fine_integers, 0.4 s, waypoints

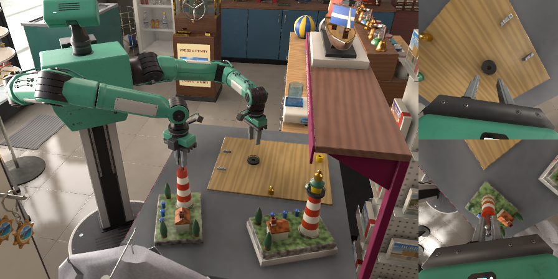R 524 225 222, 0 1 -100, 87 49 0, 13. L 379 611 131, 1 0 -100, -100 -9 -1, 40. Base. Camera 1501 -85 954, -78 33 -53, 41 91 -2
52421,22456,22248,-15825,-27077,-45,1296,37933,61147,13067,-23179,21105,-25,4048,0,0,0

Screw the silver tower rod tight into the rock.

52377,22457,22238,-16000,-26982,-4,2790,37910,61143,14113,-23329,20964,-20,4048,0,-6,-3
